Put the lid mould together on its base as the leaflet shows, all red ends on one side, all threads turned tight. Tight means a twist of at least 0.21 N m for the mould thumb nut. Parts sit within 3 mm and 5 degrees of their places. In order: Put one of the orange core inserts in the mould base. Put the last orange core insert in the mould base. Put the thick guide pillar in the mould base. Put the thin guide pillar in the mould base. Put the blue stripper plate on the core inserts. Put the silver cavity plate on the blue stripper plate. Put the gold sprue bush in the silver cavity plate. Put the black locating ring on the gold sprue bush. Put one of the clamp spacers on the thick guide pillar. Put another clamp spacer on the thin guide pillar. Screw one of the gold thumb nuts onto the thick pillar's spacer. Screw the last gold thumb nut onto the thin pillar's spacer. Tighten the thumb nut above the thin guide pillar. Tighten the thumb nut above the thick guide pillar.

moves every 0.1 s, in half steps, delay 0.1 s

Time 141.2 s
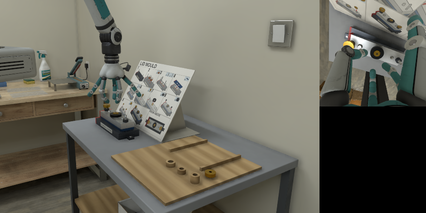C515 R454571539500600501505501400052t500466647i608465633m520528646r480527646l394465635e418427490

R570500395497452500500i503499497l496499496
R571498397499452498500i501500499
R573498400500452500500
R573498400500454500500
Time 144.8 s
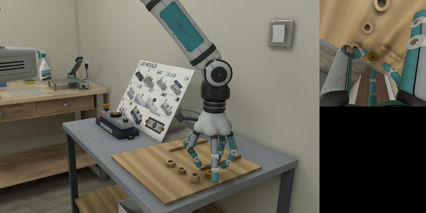C515 R537590434500600500597500523054t500465647i612464630m520528646r480528646l394466635e464456435

R500518500t500505500
R498522501t500505500m498497500r503496500
R497520500t500505500m498497500r503496500
R497518500t500505500m498497500r503496500
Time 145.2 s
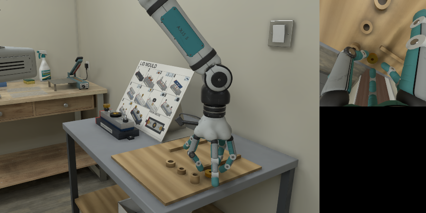C515 R538593434500600500597500523045t500470647i612464630m518525646r482525646l392465634e465459435

R497514500t500505500m498497500r503496500
R497508500t500505500m498497500r503496500
Rt500505500m498497500r503496500
Rt500499500m498497500r503496500
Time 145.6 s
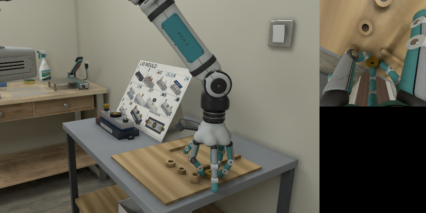C515 R538597434500600500597500523034t500477647i612464630m516522646r486520647l392465634e466461435

Rt500499500m498497501r500499500
Rm498497501
Rm497496500
Rm496495500
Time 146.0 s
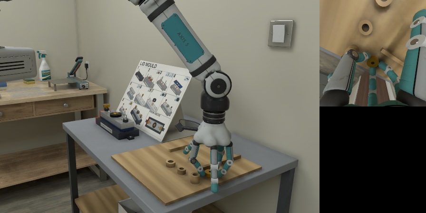C515 R538597434500600500597500523030t500477647i612464630m514519647r487518647l392465634e466461435

Rt500503499m498498499r502498499
Rt500507497i497501503m497496497r504495498l497499497
Rt500508496i494502505m498496496r504495497l501500501
Rt500508496m497494496r504494497l504501503
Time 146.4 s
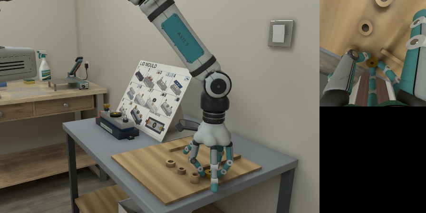C515 R537597434500600500597500523027t500478647i612464630m512517647r487517647l392465634e466461435

Rt500509495i494502505m496493496r505493496l505501504
R494486502500496500500i494502505l505502504
R489470508500488500500t500509496i494502505l505502504
R475442523500470500500i494502504l503501502
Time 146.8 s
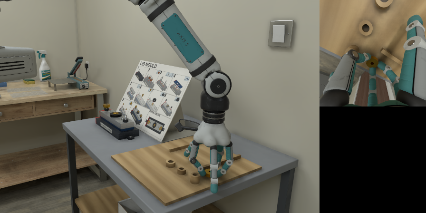C515 R537597434500600500597500523026t500479646i606466635m512517646r488517646l396466637e466460435

R458418541500450500500t500509496i494502504r505492496
R444412553500436500500t500511495m495492496r506491495l501500500
R437424560500428500500t500512494i495502503m494491495r507490494
R436452561500424500500m494490495
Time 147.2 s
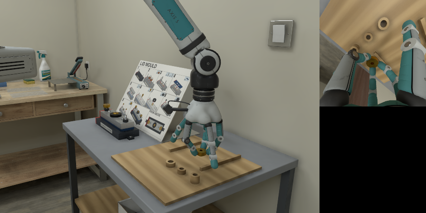C515 R529581442500600500584500555025t500479646i598468641m512516646r488517646l402468642e459444439

R436480561500424503500
R436494561500424503500t500513493i497501502r507490494
R437496563500424500500
R437498563500424500500
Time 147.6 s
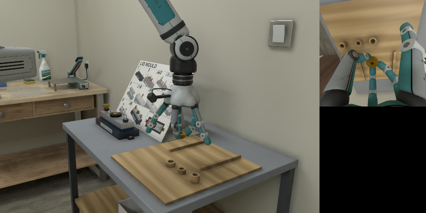C515 R517576454500600500547500588025t500479646i595470643m512516646r488517646l405469643e452434446

R437498563501426502500
R437498563501426502500i500500499
R437496563500424500500
R437498563500424500500
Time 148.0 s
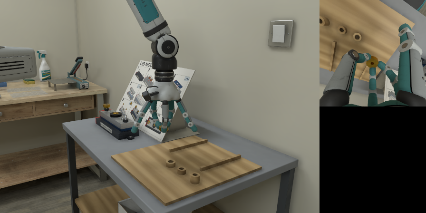C515 R503575470500600500485500599025t500479646i592470644m512516646r488517646l405469643e446429454

R440498563501424502500i497501501r507489494
R441498565501424502500
R444496565500424500500
R444498565500424500500
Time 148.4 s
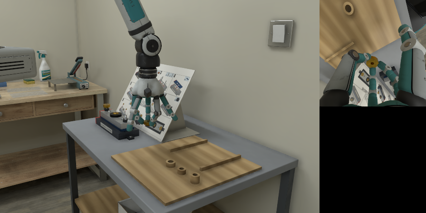C515 R490575484500600499433500575025t500479646i591471644m512516646r488517646l405469643e440426462

R445498567501426502500
R447498570501426502500
R451498572502424499500
R454498573502424499500
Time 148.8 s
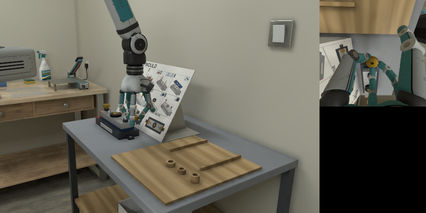C515 R478575499500600499404500527025t500479646i590471645m512516646r488516646l405469643e434425471

R458498572501426502500
R467498563501438502500
R476498552501452502500
R485498531500470500500
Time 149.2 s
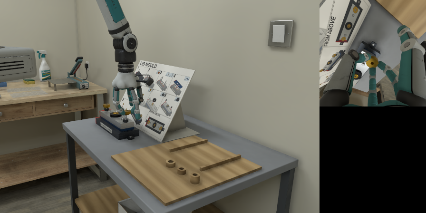C515 R470575513501600499402501478025t500479646i590471645m512516646r488516646l405469643e429426479

R494498512502488499500
hold
R500498497501500502500
hold
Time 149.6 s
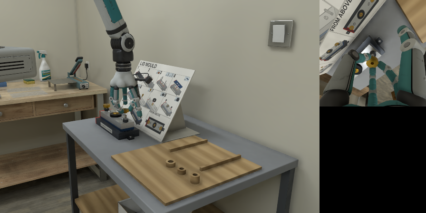C515 R467575519501600500408501460025t500479646i589471645m512516646r488516646l405469643e428426481

hold
hold
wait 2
R501498494
hold
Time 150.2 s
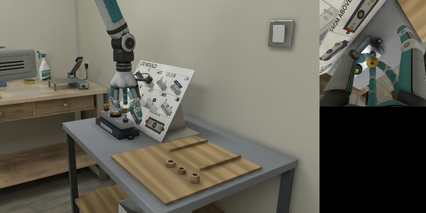C515 R468575519500600500408500460025t500479646i589471645m512516646r488516646l405469643e428427481

hold
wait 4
R500500500t500512494m494492495r507489493
R503502500501500502500
R503504500
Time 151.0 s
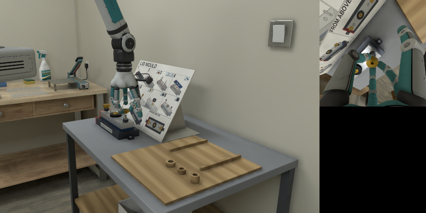C515 R468576519500600500408500460025t500479646i589471645m512516646r488516646l405469643e428427481

R500506497501500502500
R499506498
R499504498
R499506498
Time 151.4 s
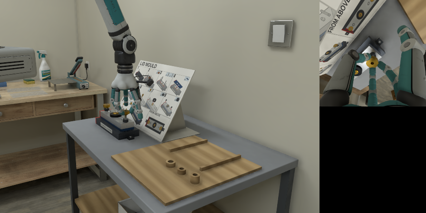C515 R468577519499600501408499460025t500479646i589471645m512516646r488516646l405469643e429428482

R499508498
R499508498
R502508499
R500508497
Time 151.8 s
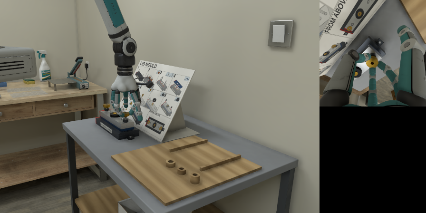C515 R468579519499600500408499460025t500479646i589471645m512516646r488516646l405469643e430429482

R499506498
hold
R499500498
hold
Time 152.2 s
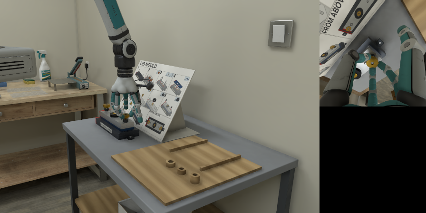C515 R468581519499600501408500460025t500479646i589471645m512516646r488516646l405469643e431430483

hold
R500498500500518500500
R500498500500540500500
R499498498500568500500
R499498498500592500500
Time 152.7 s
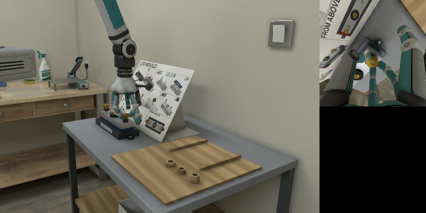C515 R468581519499600501405500469025t500479646i589471645m513516646r488517646l405469643e431430483

R499498498500604500500
R499498498500608500500
R499498498500608503500
R499498498500606503500
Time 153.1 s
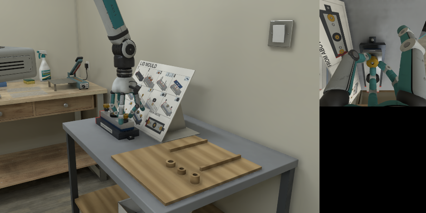C515 R468581519500600501407500536025t500479646i589471645m513516646r488517646l405469643e430430483

R499498498498606501500
R499498498500606500500
R499500498500608500500
R499498498500608503500
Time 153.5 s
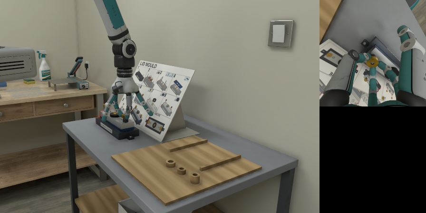C515 R468581520500600501471499596025t500479646i589471645m512516646r488517646l405469643e431430483

R500498500500606503500
R500500500500606500500
R499498498500608500500
R499498498501608502500t501513493m493492495r505488494
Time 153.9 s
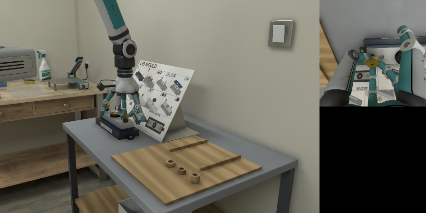C515 R468581520499600501539500592025t500479646i589471645m512516646r488516646l405469643e431430483

R502500499500606503500
R500498497498606501500
R499498498500608500500
R499498498500608500500
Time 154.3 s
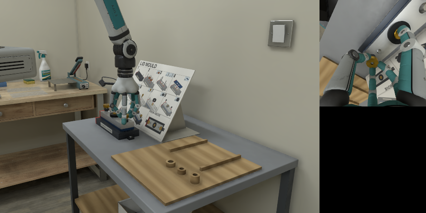C515 R468581520499600501593501536025t500479646i589471645m512516646r487516646l405469643e431431483

R500498497498606501500
R499500498498606501500t501512493r507489493
R499498498500608500500
R499498498500608500500
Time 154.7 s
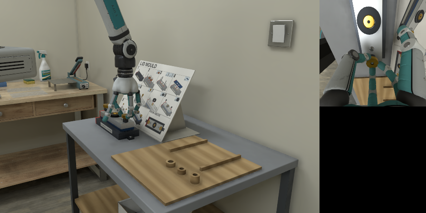C515 R468581520499600500586501449025t500480646i589471645m512516646r487516646l405469643e431431483

R500498497500606500500
R499498498500606500500
R499498498501606502500
R499498498501606502500
